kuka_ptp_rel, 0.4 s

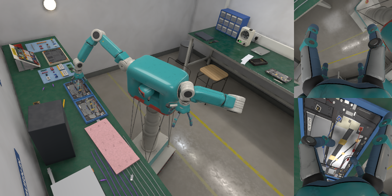R joints 7 122 -59 103 -59 32 27, 230 -671 40, 8 -8 -99, -71 70 -12, 53, tips 0 -31 112, 95 0 110, 0 35 114, -94 0 110. L joints 115 102 -74 130 -51 103 -33, 271 340 339, 0 0 -100, 0 -100 0, 126, tips 0 73 123, 73 0 123, 0 -73 123, -73 0 123. Torso joints 406. Base. Camera 1041 604 1181, -62 -41 -67, -60 80 7

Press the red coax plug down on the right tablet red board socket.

R: PTP_REL {A1 -12.19, A2 0.86, A3 16.98, A4 7.69, A5 -16.15, A6 4.04, A7 57.57}
R: GRIP(50.1)
L: PTP_REL {A1 -0.11, A2 -0.01, A3 -0.07, A4 0.08, A5 -0.10, A6 -0.13, A7 -0.01}
